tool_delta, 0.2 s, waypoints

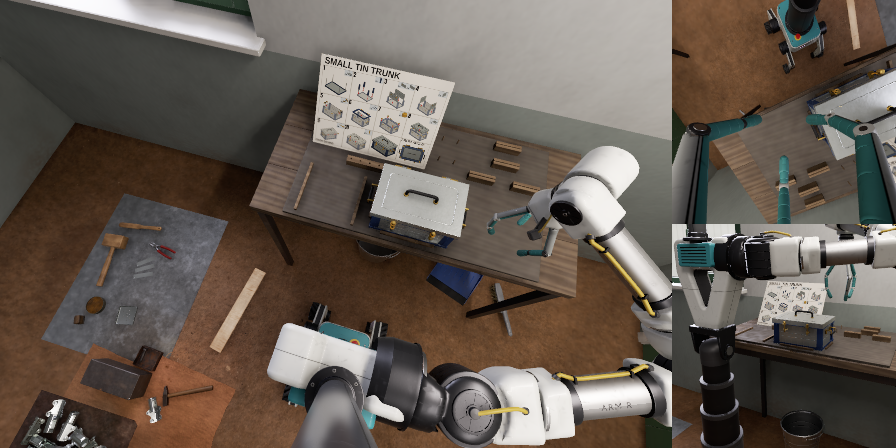R 427 771 269, -2 100 0, -31 0 95, 77, tips 0 -45 200, 39 23 199, -39 23 200. Base. Camera 1050, -1 93 36, 100 1 0

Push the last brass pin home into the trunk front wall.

done
